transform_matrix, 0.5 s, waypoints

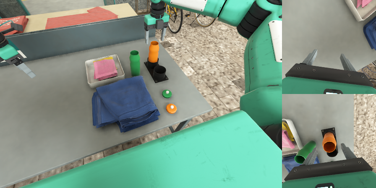R 686 -290 186, 0 -1 -100, 2 -100 1, 82. L 638 330 185, -1 -1 -100, -78 -62 1, 81. Base. Camera 125 -23 542, 55 -18 -82, -32 -95 0
right matrix: 1.000 0.016 0.002 0.686 0.016 -1.000 -0.007 -0.290 0.002 0.007 -1.000 0.186; gripper: 0.082
left matrix: 0.623 -0.782 -0.006 0.638 -0.782 -0.623 -0.009 0.330 0.003 0.010 -1.000 0.185; gripper: 0.081
base: 0.000 0.000 0.000

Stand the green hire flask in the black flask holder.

right matrix: 1.000 0.012 -0.008 0.645 0.012 -1.000 -0.012 -0.161 -0.008 0.012 -1.000 0.183
left matrix: 0.623 -0.782 -0.006 0.638 -0.782 -0.623 -0.009 0.331 0.003 0.010 -1.000 0.185
